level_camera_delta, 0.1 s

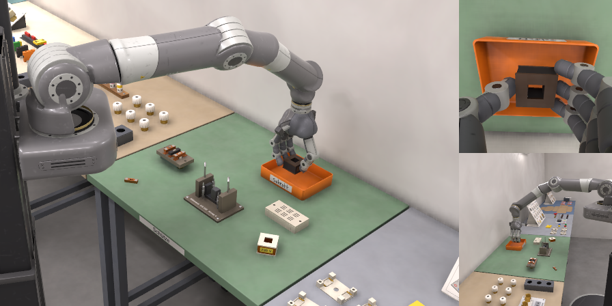R 244 1045 1685, 0 100 0, -67 0 74, 47, tips 0 -36 175, 30 33 177, 0 35 178, -30 34 178. Base. Camera 1123, 2 52 85, 100 -4 0

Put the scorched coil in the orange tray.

R499518497500499500485t500511497i500496499m500493499r500494499
